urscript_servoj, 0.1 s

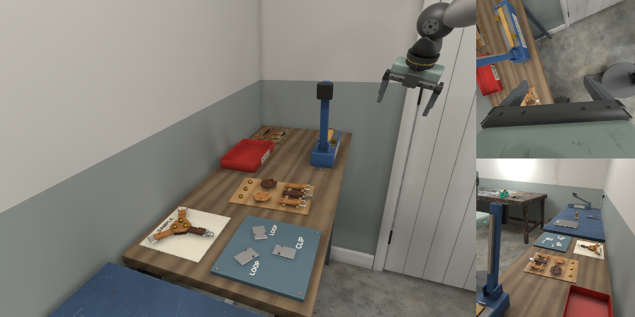R joints 22 15 -7 97 -14 53 -98, 495 -299 297, 13 -33 -93, -96 20 -20, 110. Torso joints 542. Base. Camera 579 619 516, 39 -82 -41, -91 -41 -5
servoj([0.3831, 0.2561, -0.1234, 1.6866, -0.2508, 0.9335, -1.7056])
rq_move(0)
set_torso([0.542])
set_base([0.000, 0.000, 0.0000])

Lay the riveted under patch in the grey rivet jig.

servoj([0.2903, 0.3189, -0.2290, 1.7088, -0.3627, 0.7403, -1.6996])
